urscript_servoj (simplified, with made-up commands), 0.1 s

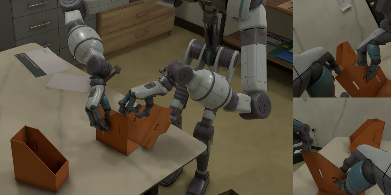R joints 92 51 -88 105 36 -35 96, 768 -92 102, 8 59 -81, 99 -12 1, 0, tips 23 49 153, 32 66 153, 5 66 154. L joints 55 23 -30 113 28 -66 11, 752 12 182, 31 -19 -93, -79 49 -36, 35, tips 23 -20 140, 23 -97 142, 8 -55 93. Torso joints 452. Base. Camera 1993 700 1153, -76 -38 -53, -49 87 6
right: servoj([1.6042, 0.8950, -1.5424, 1.8409, 0.6323, -0.6119, 1.6735])
right: rq_move(255)
right: set_thumb([0.023, 0.049, 0.153])
right: set_index([0.032, 0.066, 0.153])
right: set_middle([0.005, 0.066, 0.154])
left: servoj([0.9569, 0.3946, -0.5291, 1.9800, 0.4951, -1.1511, 0.1882])
left: rq_move(180)
left: set_thumb([0.023, -0.020, 0.140])
left: set_index([0.023, -0.097, 0.142])
left: set_middle([0.008, -0.055, 0.093])
set_torso([0.452])
set_base([0.000, 0.000, 0.0000])

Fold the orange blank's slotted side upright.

right: servoj([1.5990, 0.8897, -1.5450, 1.8311, 0.6333, -0.6085, 1.6720])
right: set_thumb([0.026, 0.083, 0.137])
right: set_index([0.029, 0.046, 0.144])
right: set_middle([0.007, 0.053, 0.148])
left: servoj([0.9631, 0.3914, -0.5377, 1.9614, 0.5001, -1.1584, 0.1823])
left: rq_move(182)
left: set_thumb([0.023, -0.021, 0.139])
left: set_index([0.023, -0.094, 0.143])
set_base([0.000, 0.000, -0.0001])
